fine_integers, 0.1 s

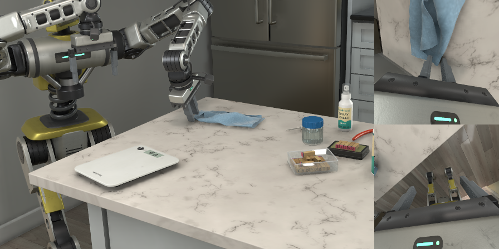R 341 -14 1093, 0 0 -100, 0 -100 0, 110. L 418 260 936, -22 36 -91, 47 -77 -42, 23. Camera 2022 -611 1523, -84 44 -32, 48 87 -5
34107,-1356,109284,-31413,5,2,11000,41757,25998,93570,-26161,-7320,1659,2322

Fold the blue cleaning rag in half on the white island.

34109,-1353,109284,-31414,3,1,11000,41758,25999,93770,-26164,-7315,1664,2322
